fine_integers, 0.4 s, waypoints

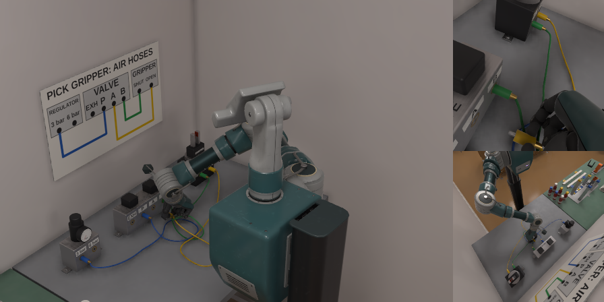R 590 -220 29, 29 18 -94, 4 -98 -17, 1, tips 17 36 106, 19 59 108, 7 45 63, -10 43 55, -22 42 51. Base. Camera -620 905 1224, 57 -66 -50, -76 -65 0
58962,-21992,2943,-29319,-158,-4340,94,1728,3629,10589,1881,5903,10765,675,4543,6265,-1049,4264,5539,-2222,4202,5054,0,0,0

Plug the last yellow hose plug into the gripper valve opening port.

62322,-21518,3075,-29391,-465,-4177,0,1828,4586,10088,2024,4993,10253,676,4551,6267,-1024,4269,5536,-2174,4181,5086,25,2,2
